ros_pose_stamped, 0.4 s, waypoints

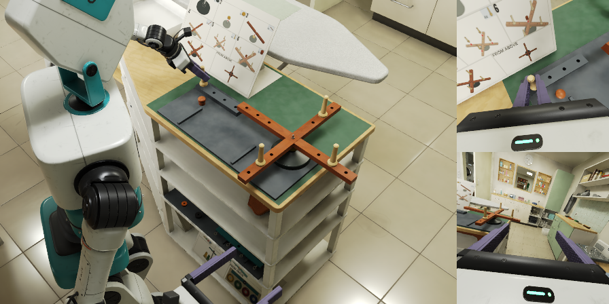R 286 -431 231, 95 30 -7, 31 -94 13, 128. L 505 432 72, 61 -2 -79, -2 -100 0, 15. Base. Camera 42 -877 1143, 27 63 -73, 92 -39 0
right_pose: {position: {x: 0.2865, y: -0.4308, z: 0.2313}, orientation: {x: -0.714, y: -0.158, z: -0.679, w: 0.063}}
right_gripper: {position: 0.1280}
left_pose: {position: {x: 0.5051, y: 0.4323, z: 0.0716}, orientation: {x: 0.946, y: -0.010, z: 0.325, w: 0.004}}
left_gripper: {position: 0.0153}
base: {forward: 0.0000, left: 0.0000, turn_left: 0.000}

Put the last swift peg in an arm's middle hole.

right_pose: {position: {x: 0.2862, y: -0.4309, z: 0.2313}, orientation: {x: -0.714, y: -0.158, z: -0.679, w: 0.063}}
left_pose: {position: {x: 0.5111, y: 0.4057, z: 0.1155}, orientation: {x: 0.946, y: -0.010, z: 0.325, w: 0.005}}
left_gripper: {position: 0.0000}
base: {forward: -0.0006, left: 0.0000, turn_left: 0.000}
